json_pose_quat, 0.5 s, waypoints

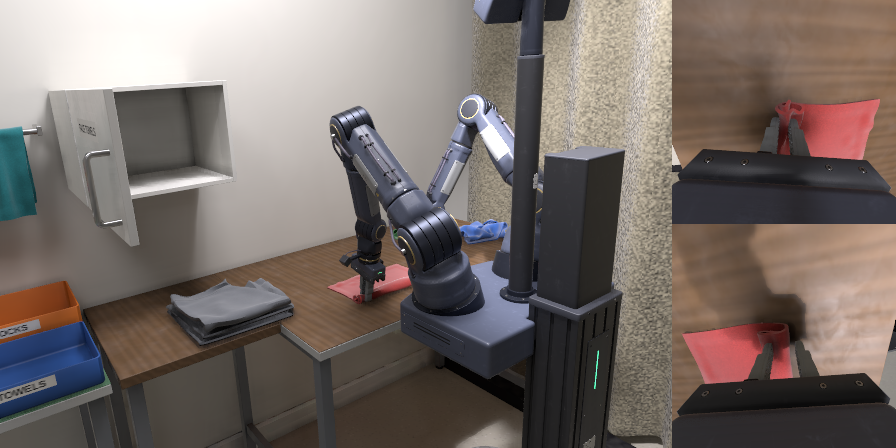R 416 -128 27, 13 0 -99, -99 4 -13, 31. L 425 106 21, 17 -1 -98, 98 -5 17, 14. Base. Camera -707 957 665, 80 -53 -28, -57 -82 -6
{"right": {"position": [0.416, -0.128, 0.027], "rotation": [0.045, -0.692, 0.719, -0.046], "gripper": 0.031}, "left": {"position": [0.425, 0.106, 0.021], "rotation": [0.064, 0.721, 0.687, 0.060], "gripper": 0.014}, "base": [0.000, 0.000, 0.000]}

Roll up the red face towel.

{"right": {"position": [0.417, -0.128, 0.019], "rotation": [0.049, -0.692, 0.719, -0.051], "gripper": 0.028}, "left": {"position": [0.425, 0.107, 0.020], "rotation": [0.063, 0.721, 0.687, 0.060], "gripper": 0.011}}
